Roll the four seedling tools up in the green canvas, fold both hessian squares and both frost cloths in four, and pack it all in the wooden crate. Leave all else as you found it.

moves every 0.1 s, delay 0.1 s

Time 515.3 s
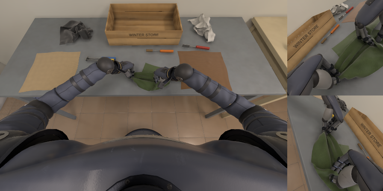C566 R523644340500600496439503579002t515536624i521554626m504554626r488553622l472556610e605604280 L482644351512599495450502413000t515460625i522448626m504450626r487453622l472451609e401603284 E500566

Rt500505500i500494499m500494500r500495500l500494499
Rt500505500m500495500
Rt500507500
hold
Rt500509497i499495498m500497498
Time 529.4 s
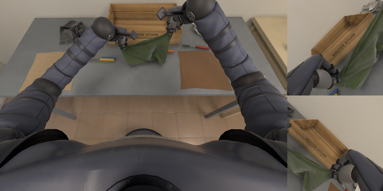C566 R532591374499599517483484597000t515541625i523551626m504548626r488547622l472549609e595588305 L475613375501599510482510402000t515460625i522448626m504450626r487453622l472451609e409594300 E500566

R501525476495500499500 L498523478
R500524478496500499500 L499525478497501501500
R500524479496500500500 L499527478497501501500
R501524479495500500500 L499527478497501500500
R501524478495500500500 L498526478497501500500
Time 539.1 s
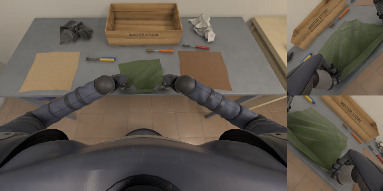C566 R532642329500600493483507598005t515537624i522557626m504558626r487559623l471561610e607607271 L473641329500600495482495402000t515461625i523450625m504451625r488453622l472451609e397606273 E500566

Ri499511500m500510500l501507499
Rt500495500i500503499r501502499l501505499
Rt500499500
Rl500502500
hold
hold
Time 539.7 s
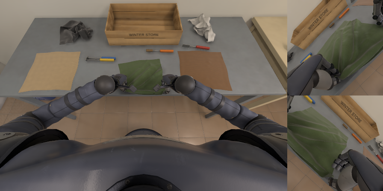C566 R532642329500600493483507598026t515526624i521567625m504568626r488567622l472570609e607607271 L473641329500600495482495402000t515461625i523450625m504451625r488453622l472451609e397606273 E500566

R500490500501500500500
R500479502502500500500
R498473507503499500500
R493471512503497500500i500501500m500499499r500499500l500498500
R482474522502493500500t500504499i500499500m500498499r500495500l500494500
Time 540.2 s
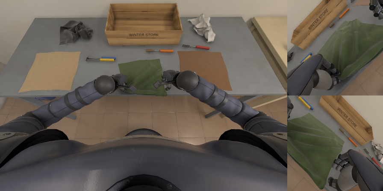C566 R531632331500600497482503598026t515526624i521567625m504568626r488567622l472570609e607606274 L473641329500600495482495402000t515461625i523450625m504451625r488453622l472451609e397606273 E500566

R472479532502489500500t500503500i500498500m500497500r500498500l500498500
R466484536502486500500i500499500m501500500
R464488535501484500500t501506499i499497499m500499499l501500500
R462492531501483501500t500499500i500501500m500499500l500499500
R461496528501482501500t500503499i500499500r500498500l500498500e475489528
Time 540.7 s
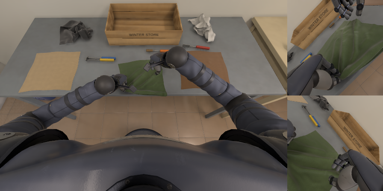C566 R512623350500600500455501589019t515531623i521565625m504565624r488565622l473566609e591602295 L473641329500600495482495402000t515461625i523450625m504451625r488453622l472451609e397606273 E500566

R462500524501482500500t500500501m500499501l500499500
R463502520500482500500t500501501i500497500m500497500l500499500
R466504515500483501500i500497501
R471505512501486501500t500503499i500499500l500499500
R478505507501489501500t500501500i500498500
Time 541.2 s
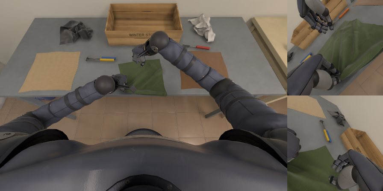C566 R492624360501600500429501570015t515532624i521563625m504562625r488563622l472565609e577597306 L473641329500600495482495402000t515461625i523450625m504451625r488453622l472451609e397606273 E500566

R485504504500492501500t500504499m500499500
R493503501500496501500t500508498i500496499m500498499
R498501500t500498500i500499500m500500501
Rt500496501i500501500
R500500500500500500500i500502501m500501501
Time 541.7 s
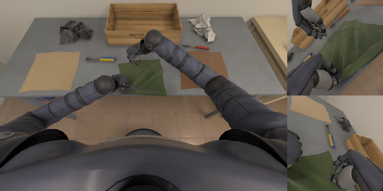C566 R488625361500600500424500565012t515534624i521561625m504562626r488563622l472564609e574597308 L473641329500600495482495402000t515461625i523450625m504451625r488453622l472451609e397606273 E500566

Li498509496
Lt501492497i498503499m500497499r499494501l499495501
Lt501504499i499490501m500487500r500489501l499488501
Lt500514499i499483501m500483500r499480500l500480500
Lt501516500i499482499m501486500r501486499
Lt500511500m501491500r501491499
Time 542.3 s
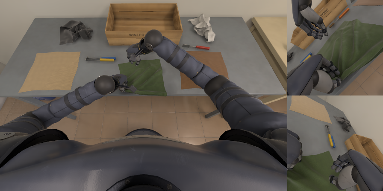C566 R488625361500600500424500565014t515532624i521562626m504562626r488563622l472564609e574597308 L473641329500600495482495402017t515469624i521438626m504437625r487437622l471435610e397606273 E500566

Lt500504500i500496499r500495500l501496500
Lm500498500
Lr500498500
hold
hold
Rt500498501i500501500m500501500r500501500l500501500 L498490499t500501500i500499500m500498500r500499500l500498500
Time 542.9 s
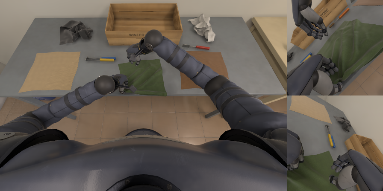C566 R488625361500600500424500565014t515532624i521562626m504562626r488563622l472564609e574597308 L473641329500600495482495402030t515476624i521431625m504431625r488430622l473428609e397606273 E500566

Rt500495501i500504500m500504500r500503500l500504500 L496480498501500500500t500503500i500496500m500496500r500496500l500496500
Rt500496500r500503500 L492475498502500500500r500497500
R499500500 L487476499502500500500t500504500i500496500m500496500r500496500l500497500
R495502502t500496500i500504500m500504500r500504500l500504500 L479481505m500498500
R491505504500499500500t500497500i500503500l500503500 L471487512501500500500t500503500i500497500m500497500r500497500l500497500
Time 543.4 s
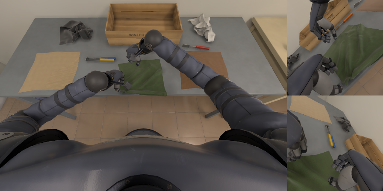C566 R487625362500600500424500565024t515527624i521567626m504567626r488567622l472569609e573597308 L467630329500600497482497402040t515480624i521426625m504426625r488425622l473424610e391601273 E500566

R487507506t500494500i500505500m500506500r500506500l500506500 L465491520502500500500e473474492
R484508507t500497500i500502500m500502500r500502500l500502500 L462494525t500503500i500498500m500498500r500498500l500497500e474472492
R483509507501499500500t500494500i500506500m500505500r500506500l500506500 L464495527501500500500t500502500
R485511507t500497500i500503500m500502500r500503499l500503500 L467497528t500502500i500499500m500499500r500498500
R486512506500499500500t500493500i500506500m500507500r500506499l500506500 L469499531501499500500i500499500m500499500
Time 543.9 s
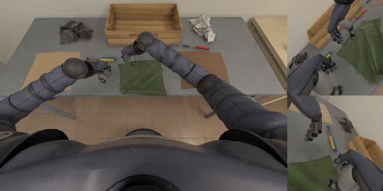C566 R479631366500600500423500563038t515520625i521574626m504573626r488574622l472576609e565597309 L448627342500600499482499402045t515483624i521423625m504423625r488422622l473420610e379589270 E500566

R486513506t500498500i500502500m500503500r500502500l500502500 L471500533i500499500m500499500l500499500
R487514505500499500500t500494500i500506500m500506500r500506500l500506500 L475501533500498500500
R489514505t500497500i500503500m500502500r500502500l500502500 L479502531
R491511504t500495500i500505500m500504500r500505500l501504500 L485502525501498500500
R494508502r500503500 L490502518
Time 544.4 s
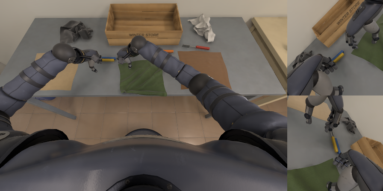C566 R472638368500600500422500562051t515514625i521580626m504580626r488580621l472582609e558597309 L435627359500600500485500401047t515484624i521422625m504422625r488422622l472419610e380587273 E500566

R497504500 L495501509
R500501500500500500500
R500499500
hold
hold
hold
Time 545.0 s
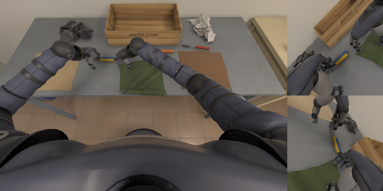C566 R471639369500600500422500562054t515512625i521582626m504582626r488582621l473584609e556597309 L433628362500600500485500401047t515484624i521422625m504422625r488422622l472419610e380587274 E500566

R500509500
R500518500
R500516499
R500509499t500502500i500498500m500498500r500498500l500498500
R501504499t501505499m500498499
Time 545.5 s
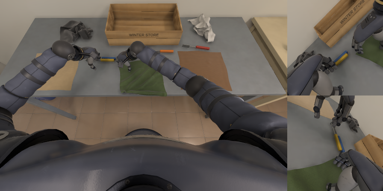C566 R471645369500600500422500562054t515512625i521582626m504581626r488582621l473583609e556599308 L433628362500600500485500401047t515484624i521422625m504422625r488422622l472419610e380587274 E500566

R502503499501500500500t500504500i500497500m500497500r500497500
R502504499501500501500t500503500m500498500r500494500l500495500
R502504499t500507500i500495500m500498500r500494500l500494500
R502504499500500501500t501512499i500494499m500496499r500495500l500495500
R502505499t501508499i500496499r500497500l500497500
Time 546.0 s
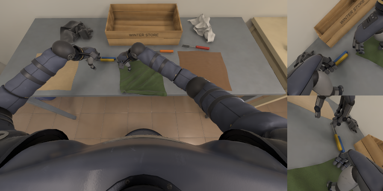C566 R472645368499600501422498562045t515517624i521577626m504578625r488575622l473577609e556600308 L433628362500600500485500401047t515484624i521422625m504422625r488422622l472419610e380587274 E500566

Rt501509498i500495499m500496499r500496500l500496500
R502504500501500500500t500504500i500497500m500497500r500496500l500496500
R502504499t500506500i500496500m500497500
Rt500503500i500498500r500498500l500498500
R502504499500500501500t500506499i500497500m500497500r500497500l500497500
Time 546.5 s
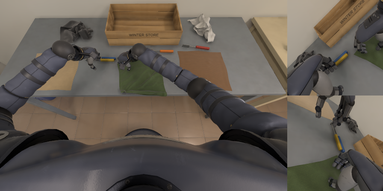C566 R472645368498600502422497562029t515527623i521570625m504572624r488570621l473572609e558600307 L433628362500600500485500401047t515484624i521422625m504422625r488422622l472419610e380587274 E500566

Rt500503500r500497500l500497500
R502504500t500505499i500497499m500497500r500497500l500497500
Rt500505499i500497499m500497500r500498500l500498500
Rt500505499i500497500m500497500r500498500l500498500
Rt500504500
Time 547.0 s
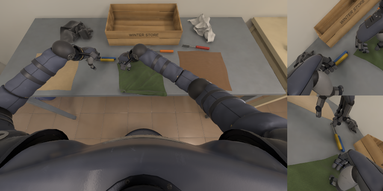C566 R473645368497600502422497562018t515533622i521566624m504567624r488566621l473568609e559601307 L433628362500600500485500401047t515484624i521422625m504422625r488422622l472419610e380587274 E500566

Rt500503500i500498500m500498500r500498500l500498500
R501503499i500498500m500498500r500498500l500498500
Rt500499501r500497500l500497500
Rt500497501i500500501
Rt500496502i500501501r500498500l500498500
R500502500498500497500t500495502m500500501
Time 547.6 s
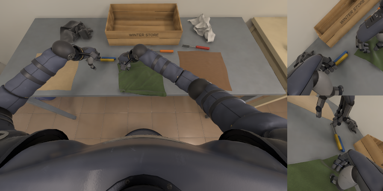C566 R473645368497600502422496562014t515535622i521563625m504565624r488562621l472564609e559601307 L433628362500600500485500401047t515484624i521422625m504422625r488422622l472419610e380587274 E500566

R500502500496500494500r500499500l500499500
R501503500496500495500t500496501r500501500l500501500
R502503499m500499500r500502500l500502500
Rr500503500l500503500
R503504498t500501500i500498500m500498500r500501500l500501500
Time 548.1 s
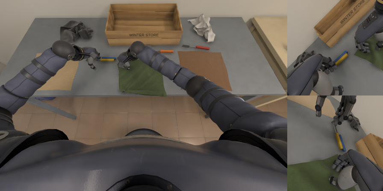C566 R473645368502600498422503562019t515530624i521564625m504564625r488562621l472564609e556599308 L433628362500600500485500401047t515484624i521422625m504422625r488422622l472419610e380587274 E500566

R503504498t500503500i500499500m500499500r500497500l500497500
R503504498t501508498i500497499r500496500
R504503498t501511497i500495499m500498499l500496500
Rr500498500
hold
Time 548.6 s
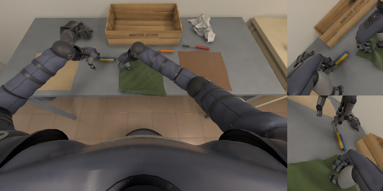C566 R473645367502600498421503562009t516538622i521561624m504562624r488560621l472562610e557599308 L433628362500600500485500401047t515484624i521422625m504422625r488422622l472419610e380587274 E500566

Rm500499500r500499500
Rt500501500i500499500m500499500r500499500l500499500
Rt500501500m500499500r500499500
Rm500499500r500499500
Rt500502500i500499500m500499500r500499500l500499500
Rm500499500r500499500
Rm500499500r500499500
Ri500498500m500498500r500499500l500499500
Rt500502499r500499500
Rr500499500l501499500
Rt500503499i500498499m500499500r500498500l501499500
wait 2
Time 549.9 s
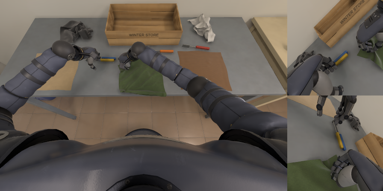C566 R474645367502600498422503562000t516543621i521557624m504557624r488555622l473557609e557599308 L433628362500600500485500401047t515484624i521422625m504422625r488422622l472419610e380587274 E500566

R502502499
hold
R501502500
R502499502500501500500
R503496504501502500500
R503492507501503501500
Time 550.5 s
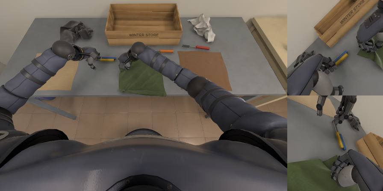C566 R474645367502600498422503563000t516544621i521557624m504557624r488554621l473557609e558599308 L433628362500600500485500401047t515484624i521422625m504422625r488422622l472419610e380587274 E500566

R503489507501503501500l500499500
R503489507501503501500
R502491506501502501500
R501494505501502501500
R501496503
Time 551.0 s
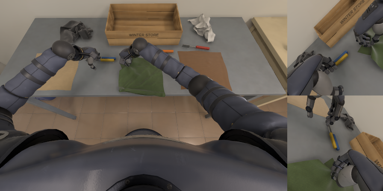C566 R475640371500600500425500567000t516544621i521557624m504557624r488554621l473556609e559598309 L433628362500600500485500401047t515484624i521422625m504422625r488422622l472419610e380587274 E500566

hold
hold
R500500500
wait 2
R500500500 L501500499
R501501502500501500500 L509501494501501500500
R502502505500502500500 L518503487503502500500t500499500r500501500l500501500
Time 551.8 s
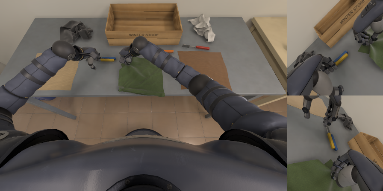C566 R476639372500600500426500568000t516544621i521557624m504557624r488554621l473556609e559598309 L435628361500600501485501401047t515484624i521422625m504422625r488422622l472419610e380587274 E500566

R503502508500503500500 L528505480505502500500i500501500m500501500
R504502509500503500500 L535506475505503500500i500499500m500499500r500502500l500502500
R504503510500503500500 L537506473505504500500t501495500i500502500m500501500r500501500
R504503511500504500500 L536506473506504500500t500499500m500502500r500501500
R504503510500504500500 L534506475506503500500t500497500m500501500
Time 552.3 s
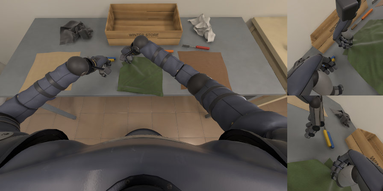C566 R478641377500600500431500572000t516544621i521557624m504557624r488554621l473556609e557597310 L453631348500599511479511403042t515481624i521424625m504423625r488423622l472421610e384595269 E500566

R503503508500503500500 L530506478505503500500t500501500m500501500r500501500l500501500e511515497
R502502506501502500500 L523504484503502500500m500501500
R502502505 L516503489502502500500
R501501502500501500500 L509501494
hold
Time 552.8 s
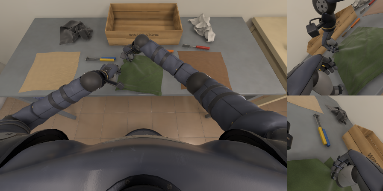C566 R479642380500600500433500574000t516544621i521557624m504557624r488554621l473556609e556596310 L464632340500598517475517405042t515482624i521424625m504425625r488424622l472422610e388600268 E500566

hold
hold
hold
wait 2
R499501503 L495499504
R497502506 L489497509499499500500t500501500m500499500r500499500l500499500
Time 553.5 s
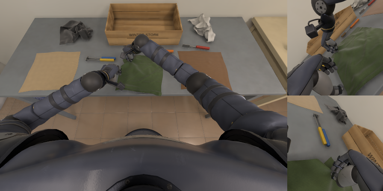C566 R479642381500600500433500575000t516544621i521557624m504557624r488554621l473556609e555596311 L463632341500598517475517405042t515482624i521424625m504425625r488424622l472422610e388600268 E500566

R495502509499500500500 L483495514497498500500
R494502511 L480494518497498500500t500501500i500499500
R494502511e490488507 L480494518497499500500
R496503509499500500500e493487507 L482495515497499500500t500501500l500499500
R497501507e494490505 L486496511498499500500
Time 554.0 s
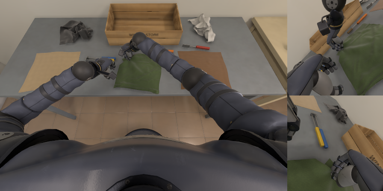C566 R476643386500600499433501575000t516544621i521557624m504557624r488554621l473556609e550591314 L453630349500599512478511403044t515483624i521423625m504424625r488423622l472421610e384594271 E500566

R498501505e496494503 L490496508499499500500
Re498497502 L495498505
hold
hold
R500500500
hold
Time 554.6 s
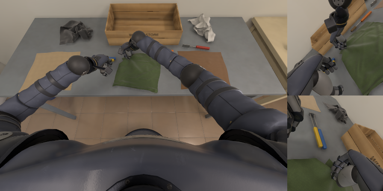C566 R475644387500600498433501575000t516544621i521557624m504557624r488554621l473556609e548589315 L451629352500599511479510403045t515483624i521423625m504424625r488423622l472421610e383593272 E500566

Rt500497501i500502501m500503501r500504500l499504500
Rt499486502i500509501m500509501r500510500l500507500
Rt499480503i500513501m500513501r500514500l498515500
Rt500483502i500511501r500510500l500512500
Rr500508500l501509500
Rm500502500
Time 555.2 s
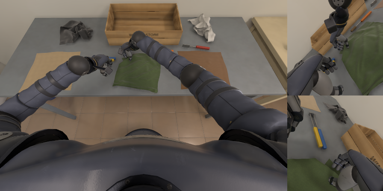C566 R475644387500600498433501575030t515524624i521570625m504570625r488568621l472571610e548589315 L451629352500599511479510403045t515483624i521423625m504424625r488423622l472421610e383593272 E500566

Rt500499500
hold
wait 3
R501489499501501500500e508495504 L498498502
R503478498e515490507 L495497504499500500500
R508473498501503500500e519491506 L492497507498500500500
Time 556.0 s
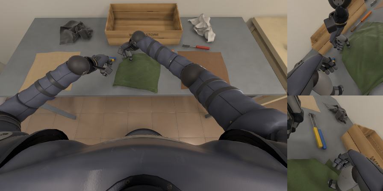C566 R475640387500600499434501575033t515522624i521571626m504571625r488572622l473574610e552587316 L450628352500599511479510403045t515483624i521423625m504424625r488423622l472421610e383592272 E500566

R515473499501506500500t500501500m500499500r500499500l500499500e521495504 L490498511498500500500
R528476503502508500500e528498501 L489498514498499500500
R541481506501510500500t500501500i500499500m501500500r500499500e535499498 L488499515499498500500
R548486507501512501500m500499500r500499500e537500496 L489500515499497500500
R550489507501512501500t500501500m499500500r500499500l500499500 L490499515499497500500
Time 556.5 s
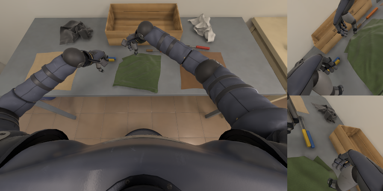C566 R490628389500600502446498584032t515523624i521570626m504571625r488571621l473573610e568586316 L444628359500600507481507402045t515483624i521423625m504424625r488423622l472421610e383590275 E500566

R550493507501511500500i500499500m500499500 L492499514499498500500
R550496507500510500500r500499500 L493500514499498499500
R550499507500510500500m500499500 L493500514499497500500
R551501508500511500500i500499500m499500500 L494501514498497500500
R551501508500510500500m500499500 L495501514498498500500
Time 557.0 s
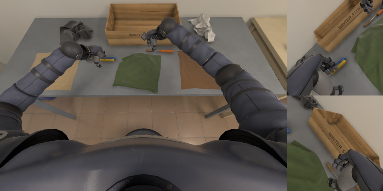C566 R518625393500600504465496593030t515524624i521569626m504570625r488569621l473572610e586587311 L440628367500600504486504401045t515483624i521423625m504424625r488423622l472421610e385590279 E500566

R551500507501510500500e528496489 L495501513499498500500m500499500r500499500
R550501507501510500500t500501500 L496501513499498500500
R550501508500509501500i500499500l500499500 L496502512499498500500
R551501508500509501500i500500499 L496503512499498500500
R551501508500509500500i500500499 L497503512499498500500
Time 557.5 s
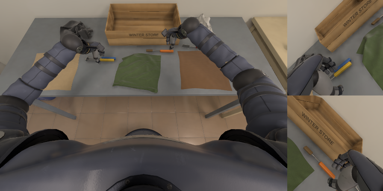C566 R547626397499600505483495598028t516525624i521568626m504569625r488569621l473571610e599585305 L437629374500600501489501401045t515483624i521423625m504423625r488422622l472421610e388591284 E500566

R550502508500508500500i500501500 L497503512499498500500
R550503509500508500500i500500501 L498503512500498500500
R551504510501507500500 L498503511500498500500
R550506511501507500500e510493496 L499505510500498500500
R548509513500506500500 L500506510
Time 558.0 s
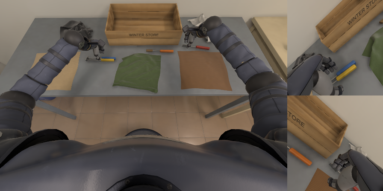C566 R575627403500600506498494600028t516525624i521568626m504569625r488569621l473571610e606582301 L435631381500600500493500400045t515483624i521423625m504423625r488422622l472421610e392591288 E500566

R546511515500506500500 L500506510500499501500
R542513515500505500500 L500507509500498501500
R537512513500504500500 L500507507
R528509510501503500500 L500505505
R520506507501502499500 L501503504
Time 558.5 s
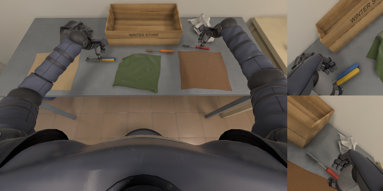C566 R598634410499600505508495600028t516525624i521568626m504569625r488569621l473571610e603580304 L435635385500600500496500400045t515483624i521423625m504423625r488422622l472421610e395593291 E500566

R510503504
hold
R500500500 L499500500
hold
R500502500 L500502499
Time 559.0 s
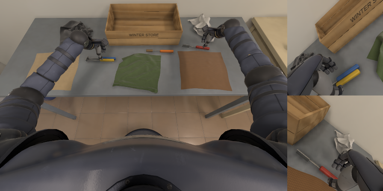C566 R602635412500600506509494599028t516525624i521568626m504569625r488569621l473571610e602580306 L436635386500600500495500400045t515483624i521423625m504423625r488422622l472421610e396593291 E500566

R499509502499500500500 L501509500
R497516504498500500500 L501517501
R496519506498500500500 L501520502
R497518506498500500500 L502519502
R498511503 L502511501
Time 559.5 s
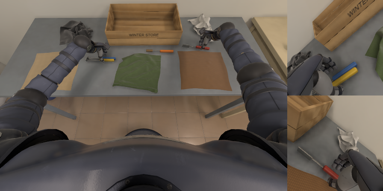C566 R601643414500600502509498600028t516525624i521568626m504569625r488569621l473571610e594580311 L437643387500600500496500400045t515483624i521423625m504423625r488422622l472421610e398595291 E500566

hold
hold
L500500499
Rt499504500i500495500m500496500r500496500l500496500 Lt500496500i500504500m500504500r500504500l500502500
Rt499510500i500494500m500490500r500489500l500490500 Lt500488500i500512500m500512500r500512500l500510500
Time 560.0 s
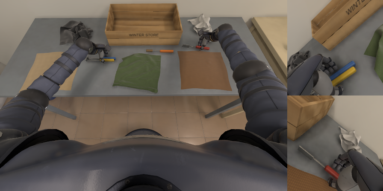C566 R601644414500600502509498600028t516525624i521568626m504568625r488569621l473571610e593580311 L437644387500600500496500400045t515483624i521423625m504423625r488422622l472421610e399596291 E500566

Rt500505500i500493500m500495500r500493500l500495499 Lt500488500m500512500r500512500l500510500
Rt500505500i500494500m500495500r500495500l500495499 L500499500t500499500i500501500m499500500r500506500
Rt500502499i500497499m500499500r500498500 Lt501496498i500501499m500499499r500503500l500504500
Rt501508497i500496498m500498499r500495500l500494500 Lt501489497i499504499m500501499r500501500
Rt501514495i499493497m500497498 Lt501485496i499507498m500504499r500502500
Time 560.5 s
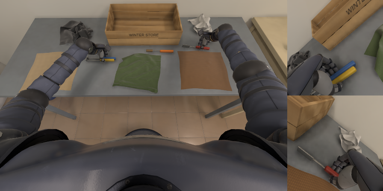C566 R601644414500600502509498600012t515533624i521560625m504560625r488559622l472561609e593580311 L436644387500600500496500400027t515474623i521432625m504431625r487434622l472432610e399596291 E500566

R500500500t502515495i499492497 Lt501488497r500503499
Rr500497499 Lt501488497i500509498m500504499r500504499l500502500
Rt501513496
Lt500487497
Lm500502499
